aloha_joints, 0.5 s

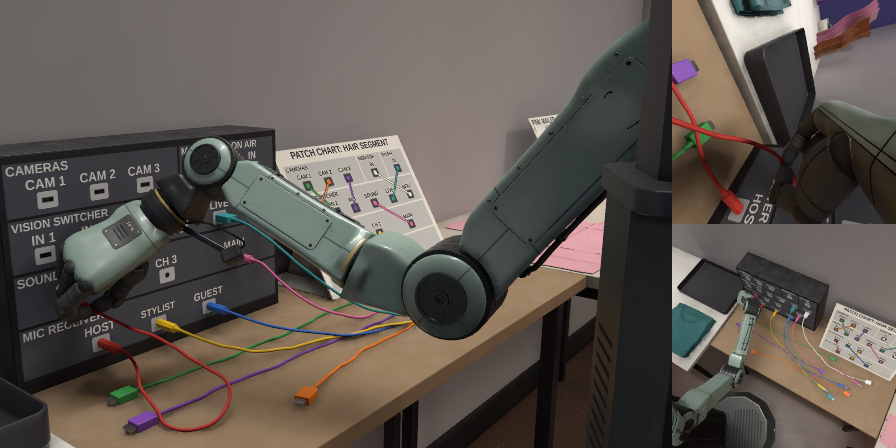R joints -71 31 84 31 -73 -90, 219 707 884, 31 55 -78, -87 49 0, 0, tips 24 45 127, 26 63 129, 8 53 77, -13 50 69. Torso joints 580. Base. Camera -597 243 1205, 96 15 -22, 16 -99 0
[-1.242, 0.535, 1.470, 0.548, -1.276, -1.577, 0.00, 0.024, 0.045, 0.127, 0.026, 0.063, 0.129, 0.008, 0.053, 0.077, -0.013, 0.050, 0.069, 0.580, 0.000, 0.000, 0.000]

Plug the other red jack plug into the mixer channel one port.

[-1.245, 0.528, 1.485, 0.543, -1.280, -1.570, 0.09, 0.022, 0.035, 0.129, 0.023, 0.078, 0.130, 0.008, 0.054, 0.087, -0.013, 0.048, 0.080, 0.580, 0.000, 0.000, 0.000]
